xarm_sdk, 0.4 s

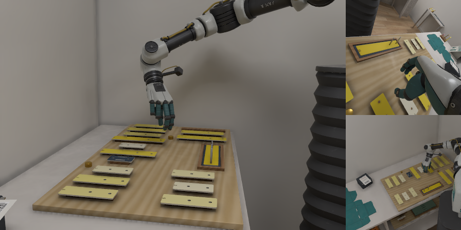R 257 -571 102, -1 0 -100, 43 90 0, 49, tips 15 15 124, 23 78 125, 6 79 125, -10 41 66, -21 39 60. Base. Camera 1000 149 341, -72 -66 -20, -68 73 2
arm.set_servo_cartesian([256.5, -570.9, 101.7, 179.9, -0.5, 154.5])
arm.set_gripper_position(433)
arm.move_thumb(15.3, 14.7, 124.5)
arm.move_index(23.4, 78.3, 125.1)
arm.move_middle(6.0, 78.7, 125.0)
arm.move_ring(-9.7, 40.5, 65.8)
arm.move_little(-21.5, 39.2, 59.7)
base.move(0.0, 0.0, 0.0)

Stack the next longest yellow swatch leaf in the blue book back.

arm.set_servo_cartesian([238.6, -637.2, 78.6, 178.8, -0.2, 130.1])
arm.move_thumb(15.4, 14.7, 124.5)
arm.move_index(23.4, 78.2, 125.1)
arm.move_middle(6.0, 78.4, 125.0)
arm.move_ring(-9.7, 40.6, 65.9)
arm.move_little(-21.3, 39.2, 59.8)
